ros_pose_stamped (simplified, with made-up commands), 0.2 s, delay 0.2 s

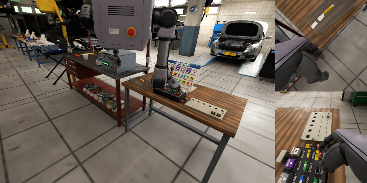R 360 -396 124, 54 -24 -80, -66 -72 -23, 13, tips 14 28 124, 22 66 126, 5 45 62, -12 43 56, -28 41 51. L 599 261 218, -46 35 -82, -51 65 56, 24, tips 15 -20 124, 23 -73 125, 5 -44 74, -11 -40 66, -27 -38 59. Base. Camera -769 -185 631, 88 12 -46, 15 -99 4
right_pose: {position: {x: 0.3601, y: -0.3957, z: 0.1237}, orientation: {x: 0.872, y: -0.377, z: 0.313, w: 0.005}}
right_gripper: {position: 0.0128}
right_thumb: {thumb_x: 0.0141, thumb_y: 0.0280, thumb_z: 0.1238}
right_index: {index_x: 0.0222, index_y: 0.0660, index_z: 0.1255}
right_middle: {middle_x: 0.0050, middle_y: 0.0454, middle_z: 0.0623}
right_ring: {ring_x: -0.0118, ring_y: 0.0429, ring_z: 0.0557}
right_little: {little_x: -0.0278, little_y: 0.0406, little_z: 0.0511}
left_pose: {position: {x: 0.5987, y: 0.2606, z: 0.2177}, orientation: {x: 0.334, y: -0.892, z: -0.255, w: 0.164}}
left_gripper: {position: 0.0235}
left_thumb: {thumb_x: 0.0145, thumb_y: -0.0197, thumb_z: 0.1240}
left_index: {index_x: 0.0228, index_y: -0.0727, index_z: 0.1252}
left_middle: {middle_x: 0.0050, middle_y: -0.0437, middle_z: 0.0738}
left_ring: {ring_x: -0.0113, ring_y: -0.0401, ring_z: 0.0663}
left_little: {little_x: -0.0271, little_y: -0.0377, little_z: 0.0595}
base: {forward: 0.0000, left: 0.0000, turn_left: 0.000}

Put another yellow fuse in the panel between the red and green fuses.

right_pose: {position: {x: 0.3596, y: -0.3971, z: 0.1239}, orientation: {x: 0.872, y: -0.377, z: 0.313, w: 0.006}}
right_gripper: {position: 0.0000}
right_thumb: {thumb_x: 0.0165, thumb_y: 0.0398, thumb_z: 0.1208}
right_index: {index_x: 0.0211, index_y: 0.0548, index_z: 0.1224}
right_middle: {middle_x: 0.0050, middle_y: 0.0454, middle_z: 0.0622}
right_ring: {ring_x: -0.0117, ring_y: 0.0430, ring_z: 0.0557}
right_little: {little_x: -0.0274, little_y: 0.0398, little_z: 0.0509}
left_pose: {position: {x: 0.5982, y: 0.2590, z: 0.2171}, orientation: {x: 0.334, y: -0.893, z: -0.254, w: 0.165}}
left_gripper: {position: 0.0236}
left_thumb: {thumb_x: 0.0144, thumb_y: -0.0195, thumb_z: 0.1240}
left_index: {index_x: 0.0226, index_y: -0.0728, index_z: 0.1252}
left_middle: {middle_x: 0.0050, middle_y: -0.0435, middle_z: 0.0745}
left_ring: {ring_x: -0.0113, ring_y: -0.0399, ring_z: 0.0668}
left_little: {little_x: -0.0270, little_y: -0.0377, little_z: 0.0588}
base: {forward: 0.0136, left: 0.0198, turn_left: 0.000}
